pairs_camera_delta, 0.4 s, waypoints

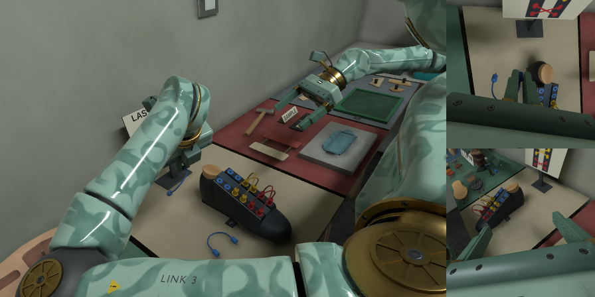R 177 -88 771, -77 63 4, -36 -49 80, 110. L -90 35 644, -12 50 86, 82 -43 37, 9. Base. Camera 549, -3 -83 -55

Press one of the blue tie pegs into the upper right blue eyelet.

R: position x=+0 y=+0 z=+0 | L: position x=+48 y=-45 z=-16 rotation rx=-15.2 ry=-5.5 rz=-26.9 grip=-9 | base forward=+0 left=+0 turn_left=+0.0
